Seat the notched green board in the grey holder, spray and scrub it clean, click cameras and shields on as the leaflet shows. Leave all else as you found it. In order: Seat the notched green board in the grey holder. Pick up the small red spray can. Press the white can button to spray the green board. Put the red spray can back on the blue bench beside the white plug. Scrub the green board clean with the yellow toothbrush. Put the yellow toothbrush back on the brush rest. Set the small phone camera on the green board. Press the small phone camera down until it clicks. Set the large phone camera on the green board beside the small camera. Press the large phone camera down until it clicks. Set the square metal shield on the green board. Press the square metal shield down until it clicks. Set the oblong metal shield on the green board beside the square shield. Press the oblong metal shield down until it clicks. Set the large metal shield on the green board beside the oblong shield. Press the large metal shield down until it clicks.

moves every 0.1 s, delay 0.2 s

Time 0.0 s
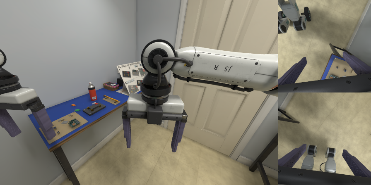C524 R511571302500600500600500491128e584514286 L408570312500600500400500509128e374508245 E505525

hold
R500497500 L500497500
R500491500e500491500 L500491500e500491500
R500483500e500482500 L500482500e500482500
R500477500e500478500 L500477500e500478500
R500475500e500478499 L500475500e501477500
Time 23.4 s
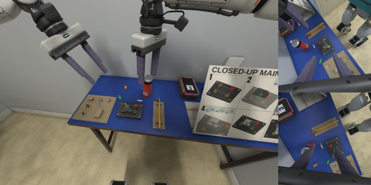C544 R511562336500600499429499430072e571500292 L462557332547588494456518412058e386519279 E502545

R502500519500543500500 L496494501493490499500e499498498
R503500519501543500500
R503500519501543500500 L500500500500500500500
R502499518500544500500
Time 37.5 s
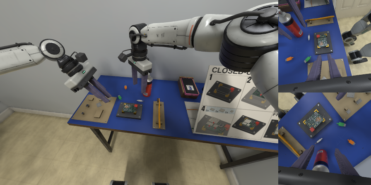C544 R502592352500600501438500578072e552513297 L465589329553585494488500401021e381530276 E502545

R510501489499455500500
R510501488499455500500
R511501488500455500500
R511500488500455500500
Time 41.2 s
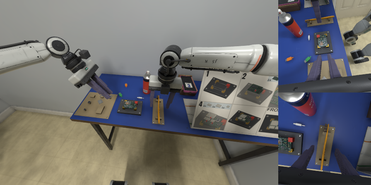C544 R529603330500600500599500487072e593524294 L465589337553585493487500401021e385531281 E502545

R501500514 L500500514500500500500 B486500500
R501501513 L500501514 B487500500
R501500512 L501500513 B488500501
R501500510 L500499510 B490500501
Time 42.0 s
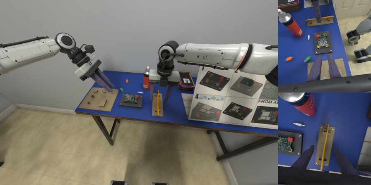C544 R529602341500600500599500487072e588525296 L465589348553585493487500401021e392532287 E502545

L500500501
hold
hold
R500511499500500500460
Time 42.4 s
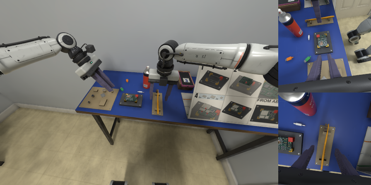C544 R529602342500600500599500487072e588525296 L465589349553585493488500401021e393532288 E502545

R499520499500500500460
R499515499500500500460
R500504499500500500462
hold
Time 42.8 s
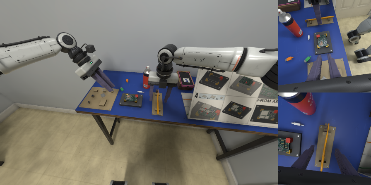C544 R529607342500600500599500487064e587528296 L465589348553585493487500401021e393532288 E502545

hold
hold
hold
hold
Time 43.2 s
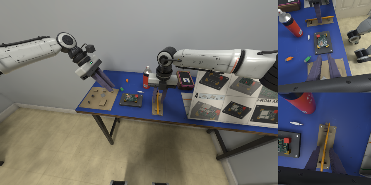C544 R529608341500600500599500487031e588528296 L465589348553585493488500401021e393532288 E502545

hold
R500500501500500500474
hold
hold
hold
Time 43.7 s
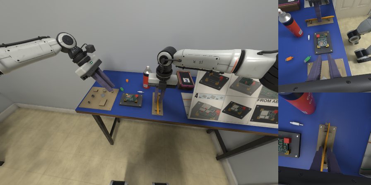C544 R529608342500600500599500487007e588528296 L465589348553585493488500401021e393532288 E502545

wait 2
R500484500
R499469500501499500500
R494465501505494499500
R489470503510488497500
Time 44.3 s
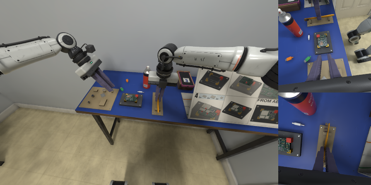C544 R529603342500600500599500487007e588527296 L465589348553585493488500401021e393532288 E502545

R489480503516481495500
R491490503520476493500
R491495503520475491500
R490496503520475489500
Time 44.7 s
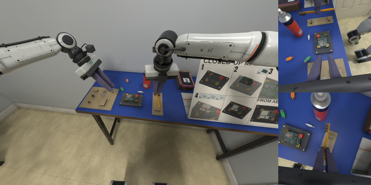C544 R525592343503598520599495510007e588519295 L465589348553585493487500401021e393532288 E502545

R489496503520476486500
R488496503520477484500
R487495504520479482500e477486503
R488496504520480481500
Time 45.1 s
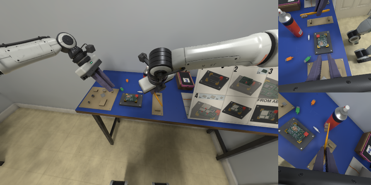C544 R520590344507585551586468541007e587514294 L465589348553585493487500401021e393532288 E502545

R488496504519481479500
R488496503519483477500
R488496503519485476500
R488497503519487475500
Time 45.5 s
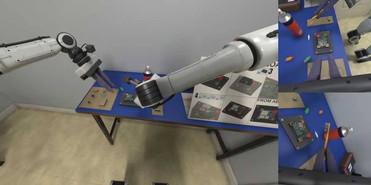C544 R515588346511563577556432548007e575509295 L465589348553585493487500401021e393532288 E502545

R491498503519489474500
R491500503518491473500
R489506503516494476500e455523499
R488512503513496480500e469535502
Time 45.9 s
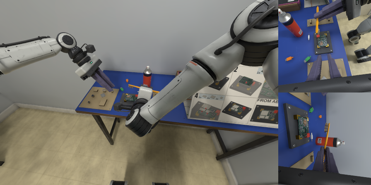C544 R510587347513532594514406530007e554510296 L465589348553585493487500401021e393532288 E502545

R493521502507498489500e481534502
R498525500502499497500e494529503
R500516499e501520503
R501506500e503508502
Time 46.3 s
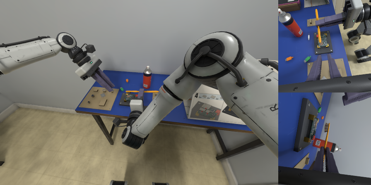C544 R506594348513513598490402515007e539522296 L465589348553585493487500401021e393532288 E502545

hold
hold
R500507501
R499512501
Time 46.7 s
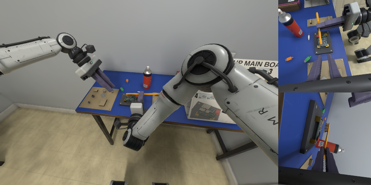C544 R506597348513514598490402515007e539528297 L465590348553585493488500401021e393532288 E502545

R492509502e500513501
R488504502e501515501
R498503500e506506502
R510502498e510499503
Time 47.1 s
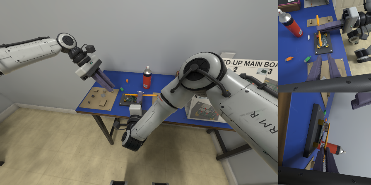C544 R504600349513513598491401514007e539532297 L465590348553585493488500401021e392532288 E502545

R518502497
R518502498
R505502500
R491502502
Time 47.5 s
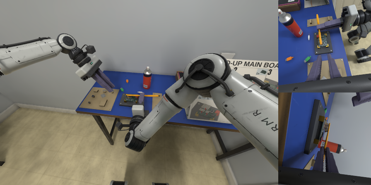C544 R508601348512513598492401514007e542533299 L465590348553585493488500401021e393532288 E502545

R483503502
R483503501
R496502500
R510502498
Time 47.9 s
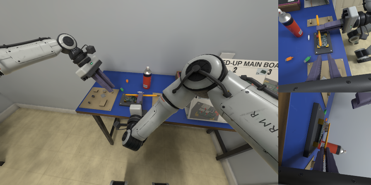C544 R504601349513513598491401514007e541533298 L465590348553585493488500401021e393532288 E502545

R518502498
R518502498e512497503
R505502500e504501501
R491502501
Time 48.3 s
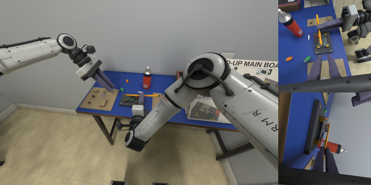C544 R508601349512513598492401514007e542532298 L465590348553585493487500401021e393532288 E502545

R484502502
R483503502
R496502500
R510502498
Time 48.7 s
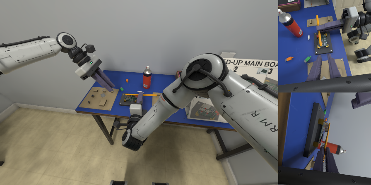C544 R504600349513513598491401514007e541533298 L465589348553585493488500401021e393532288 E502545

R518502498
R518502498
R505502500
R491502502
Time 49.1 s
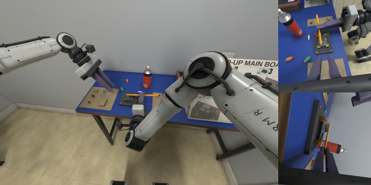C544 R508600349511513599492401514007e542532298 L465589348553585493487500401021e393532288 E502545

R484502503e492505498
R484503502
R497503500
R510502498
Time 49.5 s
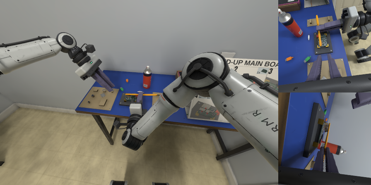C544 R504600349513513598491401515007e541532298 L465589348553585493488500401021e393532288 E502545

R518502497
R518502498
R505502500
R491502502
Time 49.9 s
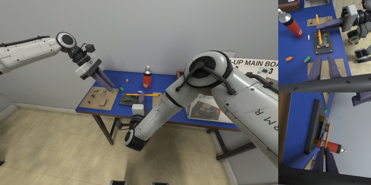C544 R508600349512513598492401514007e542532298 L465589348553585493487500401021e393532288 E502545

R483502502
R483503502
R496502500e500502500
R510502498e510500503
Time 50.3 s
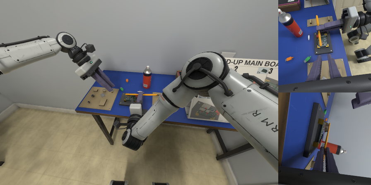C544 R504600349513513598491401515007e540532298 L465589348553585493488500401021e393532288 E502545

R518502498
R518502498
R505502500
R491502502
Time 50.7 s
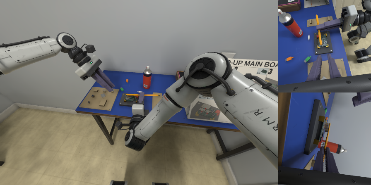C544 R508600349512514598491401515007e543533299 L465590348553585493487500401021e393532288 E502545

R484502502
R484503502
R497502500
R510502498
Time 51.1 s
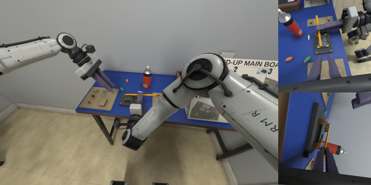C544 R504600350513513598491401514007e541533298 L465590348553585493488500401021e393532288 E502545

R518502498
R518502498
R505502500
R491502502
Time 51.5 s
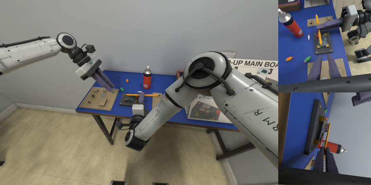C544 R508600349512513598492401514007e542532298 L465590348553585493487500401021e393532288 E502545

R483502502e492505498
R484502502
R497502500
R510502498
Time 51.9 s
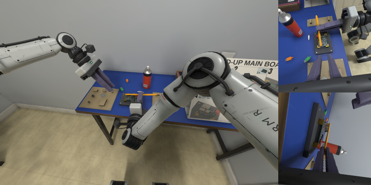C544 R504600350513514598491402515007e541532298 L465589348553585493488500401021e393531288 E502545

R518502498
R518502498
R505502500
R491502502
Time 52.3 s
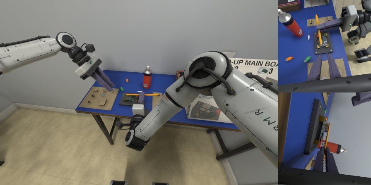C544 R508600349512513599492401514007e542532298 L465589348553585493488500401021e393532288 E502545

R484502503
R484503502
R496502500
R510502498e507500502
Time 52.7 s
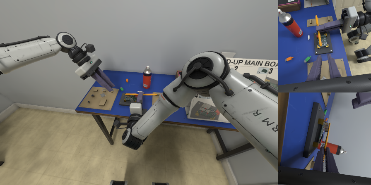C544 R504600350513513598491401515007e541532298 L465589348553585493488500401021e393532288 E502545

R518502498e514498504
R518502498
R505502499
R491502501
